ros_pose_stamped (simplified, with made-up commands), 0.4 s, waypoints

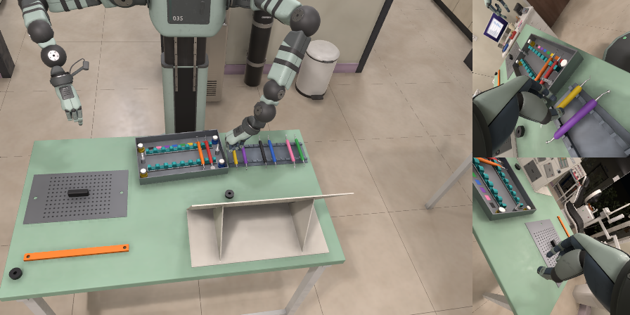R 414 -368 141, 0 0 -100, 94 33 0, 13, tips 12 21 104, 12 58 106, 5 37 62, -8 33 55. L 483 141 44, 0 12 -99, -2 99 12, 8, tips 12 -24 104, 13 -54 105, 6 -36 62, -8 -33 55. Base. Camera 1339 -84 1048, -62 17 -77, 14 98 11
right_pose: {position: {x: 0.4140, y: -0.3685, z: 0.1406}, orientation: {x: -0.577, y: -0.817, z: -0.002, w: 0.000}}
right_gripper: {position: 0.0133}
right_thumb: {thumb_x: 0.0124, thumb_y: 0.0213, thumb_z: 0.1044}
right_index: {index_x: 0.0124, index_y: 0.0578, index_z: 0.1057}
right_middle: {middle_x: 0.0052, middle_y: 0.0366, middle_z: 0.0624}
right_ring: {ring_x: -0.0082, ring_y: 0.0335, ring_z: 0.0554}
left_pose: {position: {x: 0.4834, y: 0.1406, z: 0.0440}, orientation: {x: -0.009, y: 0.998, z: 0.060, w: 0.001}}
left_gripper: {position: 0.0084}
left_thumb: {thumb_x: 0.0124, thumb_y: -0.0242, thumb_z: 0.1042}
left_index: {index_x: 0.0128, index_y: -0.0542, index_z: 0.1052}
left_middle: {middle_x: 0.0056, middle_y: -0.0363, middle_z: 0.0619}
left_ring: {ring_x: -0.0081, ring_y: -0.0334, ring_z: 0.0549}
base: {forward: 0.0000, left: 0.0000, turn_left: 0.000}

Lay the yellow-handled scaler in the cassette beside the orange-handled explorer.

right_pose: {position: {x: 0.4142, y: -0.3684, z: 0.1406}, orientation: {x: -0.577, y: -0.817, z: -0.002, w: 0.000}}
right_gripper: {position: 0.0129}
right_thumb: {thumb_x: 0.0123, thumb_y: 0.0214, thumb_z: 0.1044}
right_index: {index_x: 0.0126, index_y: 0.0577, index_z: 0.1058}
right_middle: {middle_x: 0.0051, middle_y: 0.0367, middle_z: 0.0626}
right_ring: {ring_x: -0.0081, ring_y: 0.0335, ring_z: 0.0547}
left_pose: {position: {x: 0.4829, y: 0.1396, z: 0.0230}, orientation: {x: -0.009, y: 0.998, z: 0.057, w: -0.002}}
left_gripper: {position: 0.0087}
left_thumb: {thumb_x: 0.0124, thumb_y: -0.0245, thumb_z: 0.1043}
left_index: {index_x: 0.0127, index_y: -0.0547, index_z: 0.1052}
left_middle: {middle_x: 0.0056, middle_y: -0.0363, middle_z: 0.0617}
left_ring: {ring_x: -0.0082, ring_y: -0.0337, ring_z: 0.0546}
